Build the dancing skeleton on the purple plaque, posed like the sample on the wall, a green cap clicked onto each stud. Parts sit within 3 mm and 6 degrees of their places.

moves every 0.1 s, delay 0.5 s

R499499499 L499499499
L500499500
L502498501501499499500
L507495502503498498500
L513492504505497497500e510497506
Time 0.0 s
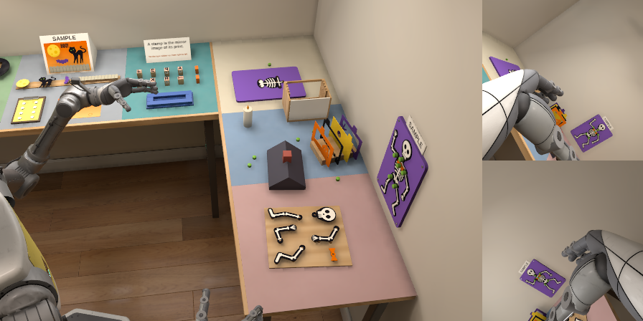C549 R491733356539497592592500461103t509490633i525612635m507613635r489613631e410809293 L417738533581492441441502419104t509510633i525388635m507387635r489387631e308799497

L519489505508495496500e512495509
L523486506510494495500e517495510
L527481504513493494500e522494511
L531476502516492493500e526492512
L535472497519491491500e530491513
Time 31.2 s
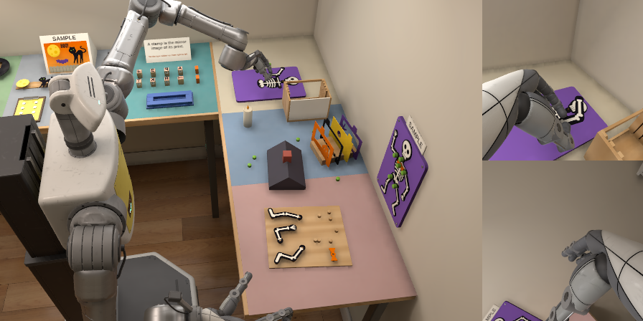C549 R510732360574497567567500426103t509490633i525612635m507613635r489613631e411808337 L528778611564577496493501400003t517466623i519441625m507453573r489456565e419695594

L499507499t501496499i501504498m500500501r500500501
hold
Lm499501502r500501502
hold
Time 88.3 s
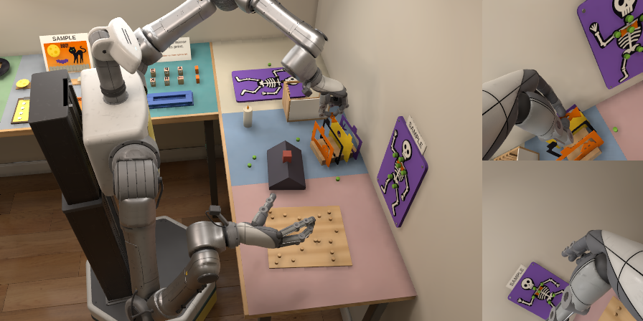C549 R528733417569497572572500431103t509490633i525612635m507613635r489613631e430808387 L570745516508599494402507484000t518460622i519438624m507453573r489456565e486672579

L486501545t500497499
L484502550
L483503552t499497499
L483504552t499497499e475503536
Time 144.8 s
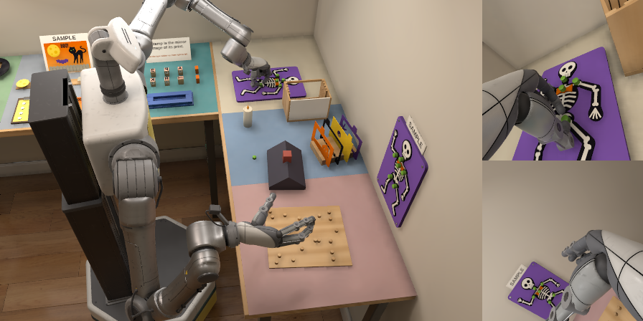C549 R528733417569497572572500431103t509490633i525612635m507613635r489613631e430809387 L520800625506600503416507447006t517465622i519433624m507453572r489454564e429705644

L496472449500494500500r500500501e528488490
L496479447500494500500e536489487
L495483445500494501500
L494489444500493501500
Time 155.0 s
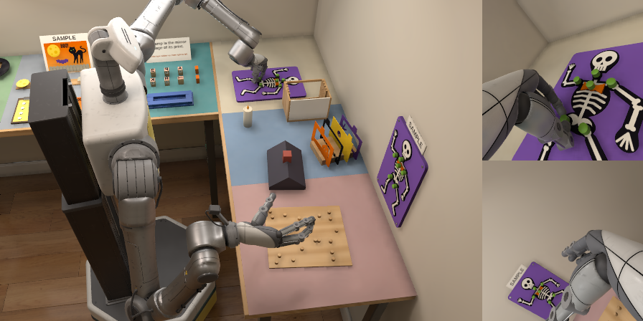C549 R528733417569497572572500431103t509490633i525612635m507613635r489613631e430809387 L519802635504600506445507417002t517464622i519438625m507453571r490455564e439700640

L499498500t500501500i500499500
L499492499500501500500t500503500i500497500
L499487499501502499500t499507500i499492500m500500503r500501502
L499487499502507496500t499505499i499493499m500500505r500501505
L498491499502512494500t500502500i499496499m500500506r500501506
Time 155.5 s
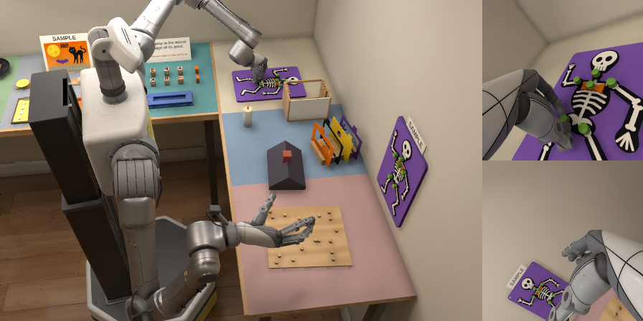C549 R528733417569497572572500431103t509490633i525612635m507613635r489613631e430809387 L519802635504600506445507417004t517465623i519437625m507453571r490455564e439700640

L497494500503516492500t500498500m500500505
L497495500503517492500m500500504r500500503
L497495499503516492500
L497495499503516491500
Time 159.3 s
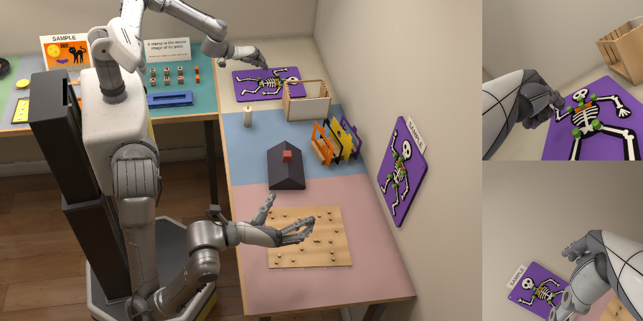C549 R528732417569497572572500431103t509490633i525612635m507613635r489613631e431809387 L518792635545589502413544478000t524424624i514419639m506453586r489457573e402712647

L499509499m500499499
L499510499
L500510499
L499512499i500502499e496520501
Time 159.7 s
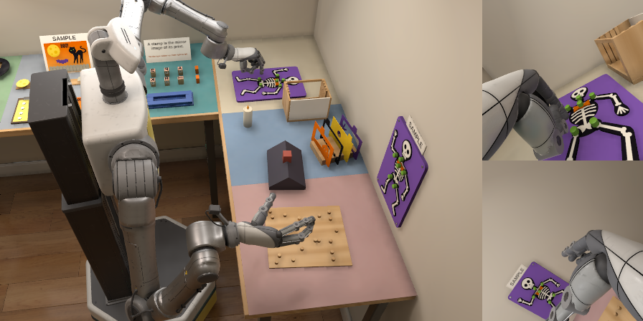C549 R528732417569497572572500431103t509490633i525612635m507613635r489613631e431809387 L518795635544590502413544479000t522453589i518441635m506454583r489457571e402715648

L499513500t500499499e496519501
L498511500i500504499e498512500
L499506500i500506498e499505501
L499500500i501507498e499500500
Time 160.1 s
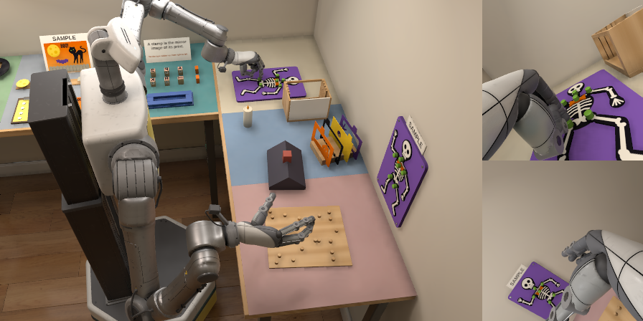C549 R528732417569497572572500431103t509490633i525612635m507613635r489613631e431809387 L518799635545589501413544479000t522454587i518444634m506453581r489457571e401720648

L499495500i501509497e498498500
L499491500i501510496
Li501510496
Li500504498
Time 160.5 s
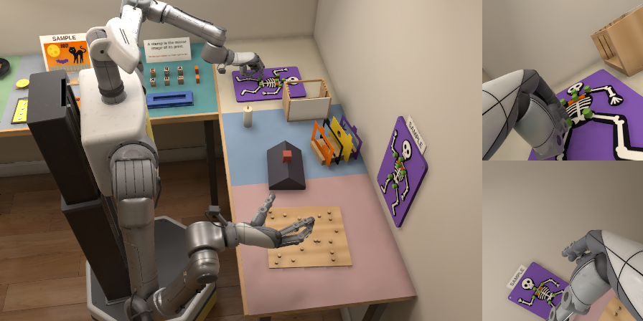C549 R527733417569497572572500431103t509490633i525612635m507613635r489613631e431809387 L518799634546589502413545479000t522453587i518442634m506453581r489457571e399724648

Li498494503
Li498492504
L499499499
L499500499501499500500i500499501
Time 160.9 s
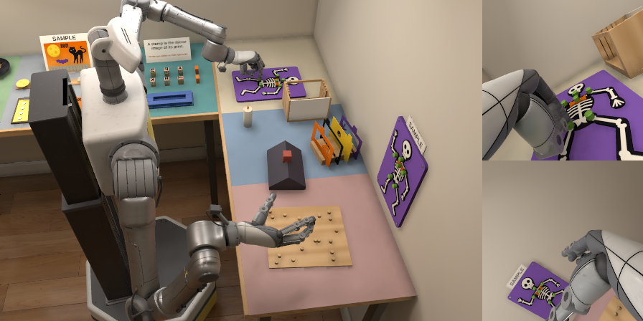C549 R528733417569498572572500431103t509490633i525612635m507613635r489613631e431809387 L518797635545590501413544479000t522453587i519449632m506453581r489457571e399723648

L499502499e498507499
L499505499e497512501
L499509500i500501500e498514500
L499512499e498516500
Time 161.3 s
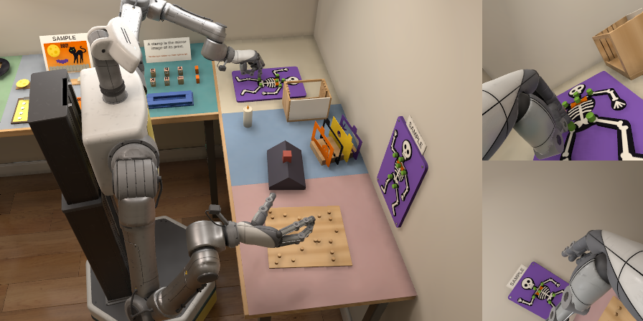C549 R528732417569497572572500431103t509490633i525612635m507613635r489613631e430808387 L518797635545590501413544479000t522453587i519448633m506453581r489457571e399723648

L499515499e500518499
L499515500i500503500e500516499
L499516501e501514499
Li501505499
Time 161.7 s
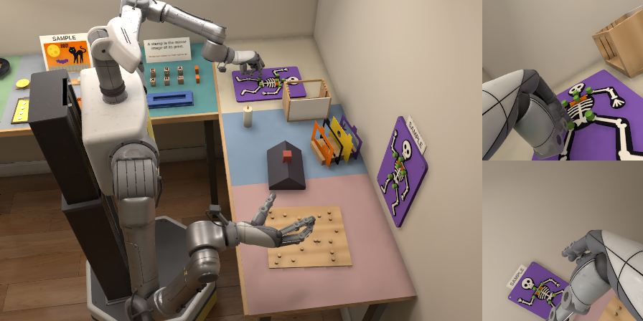C549 R528732417569497572572500431103t509490633i525612635m507613635r489613631e431809387 L518798635544590502413544479000t522453587i519447634m506453581r489457571e398725648

Li501504499
L500516502
Li501505498
Li501506498
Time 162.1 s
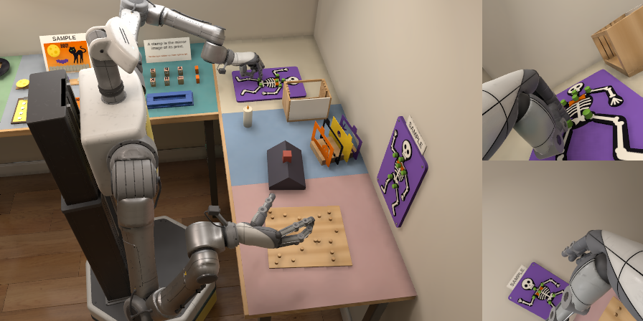C549 R527732417569497572572500431103t509490633i525612635m507613635r489613631e430808387 L518799634546589503413545479000t522453587i518445635m506453581r489457571e397729648

Li501509497
L498516502e499512499
Li501509496e497514499
L498515502i502509496
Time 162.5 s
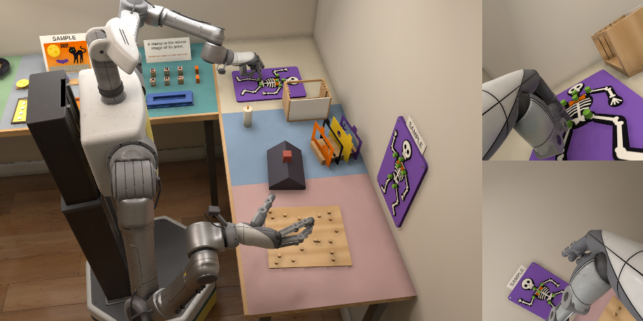C549 R527733417569497572572500431103t509490633i525612635m507613635r489613631e431809387 L518799634546589503413546479000t522453587i518445636m506453581r489457571e396730648

L500509501e501509499
L501502501i501506498e499504500
L500496500i502512496
L499492500i502512495
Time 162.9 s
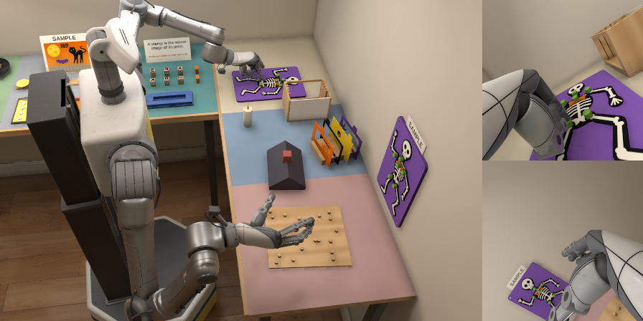C549 R527732416569497572572500431103t509490633i525612635m507613635r489613631e431809387 L518799634546589503413546479000t522453587i518445635m506453581r489457571e396730648

L499493499i501510496
Li500502499
Li499495503
Li499494503
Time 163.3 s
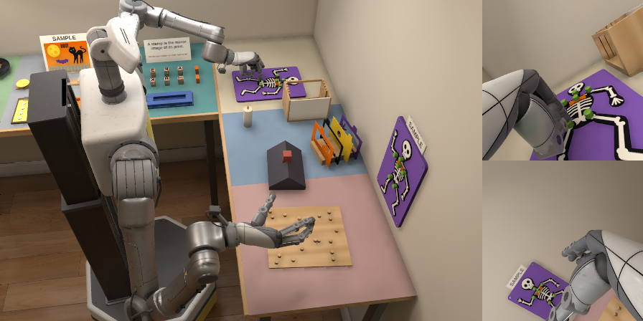C549 R528733417569497572572500431103t509490633i525612635m507613635r489613631e431809387 L518798635545589503413545479000t522453587i519447634m506453581r489457571e395732647

L499499497
L500499489i499496501
L501499481i499497501
L502499477
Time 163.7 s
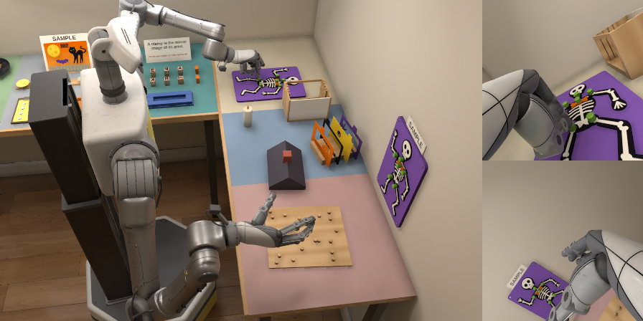C549 R528732417569497572572500431103t509490633i525612635m507613635r489613631e431809386 L518796635544590502413544479000t522453587i520457631m506453581r489457571e395730648

L502500479499500499500i500498501
L501501487
L500503496500501500500
L499506499
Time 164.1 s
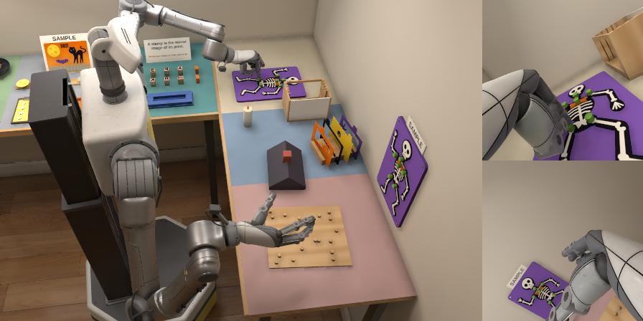C549 R528732417569497572572500431103t509490633i525612635m507613635r489613631e431809386 L518797633544590502413544479000t522453587i519451634m506453581r489457571e395731648

L499509499
L499512500
L499514500i500501500e498519497
L499515501e497519497
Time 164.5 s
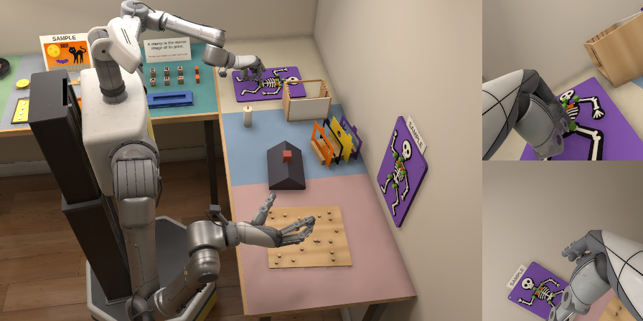C549 R528732417569497572572500431103t509490633i525612635m507613635r489613631e431809386 L519797625545589502413544478000t522453587i519449634m506453581r489457571e396736647

L499514501i500502499e499516497
L500508501e500507499
L500503501e501500500
L500497501i500502499e501495501
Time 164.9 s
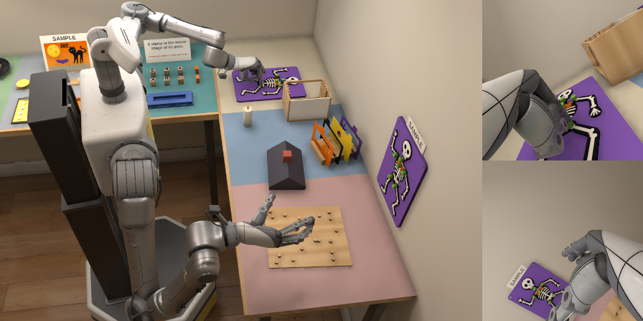C549 R527732417569497572572500431103t509490633i525612635m507613635r489613631e431809387 L519798625546589502413545480000t522453587i519447635m506453581r489457571e396737647

L499494501e501493501
L498494500i500501500e500494501
hold
hold
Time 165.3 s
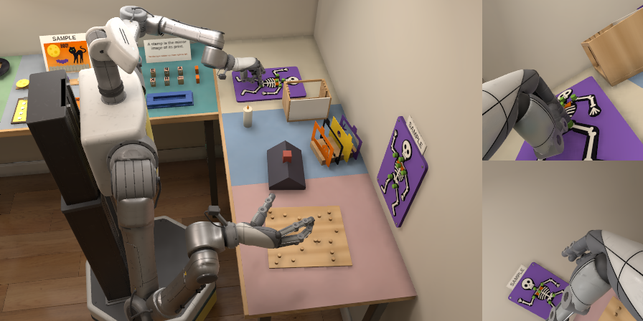C549 R527733417569497572572500431103t509490633i525612635m507613635r489613631e430809387 L519798625546589502413545480000t522453587i518447635m506453581r489457571e395740646

Li500498501
L503499500i500498501
L513499499
L524499498
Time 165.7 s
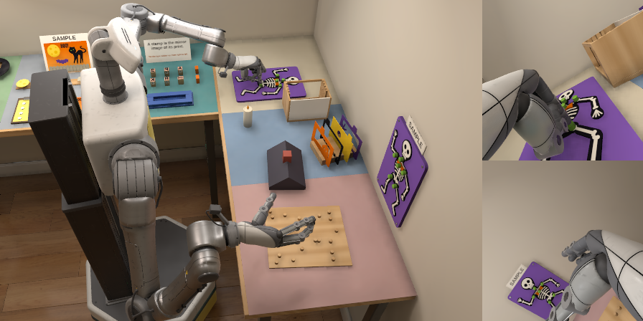C549 R528732417569498572572500431103t509490633i525612635m507613635r489613631e431809387 L519797625545589502413544479000t522453587i519451633m506453581r489457571e395738647

L534499497500499500500
L539498497
L535498497
L525499497
